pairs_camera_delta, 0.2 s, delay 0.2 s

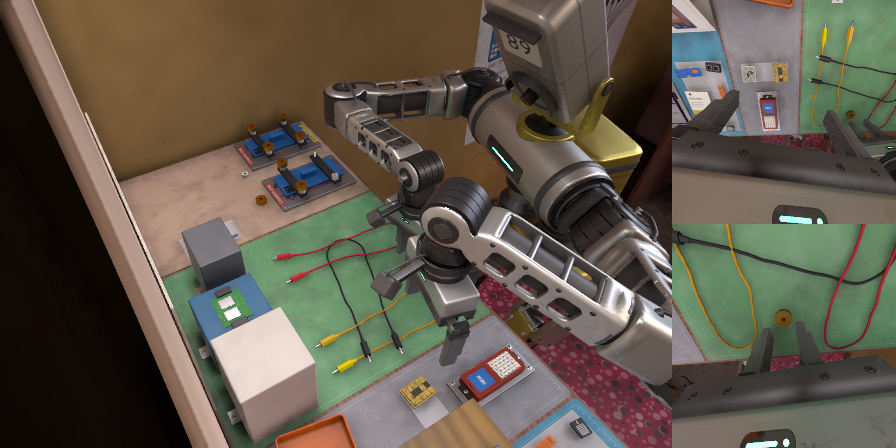R 145 58 968, 1 70 71, -62 -55 55, 30. L 130 133 677, 1 70 71, -27 -68 67, 110. Base. Camera 794, -1 -70 -71

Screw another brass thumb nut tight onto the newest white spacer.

R: position x=+0 y=+15 z=+14 rotation rx=-0.1 ry=+0.1 rz=+0.1 grip=+10 | L: position x=+0 y=+0 z=+0 | base forward=+0 left=+0 turn_left=+0.0
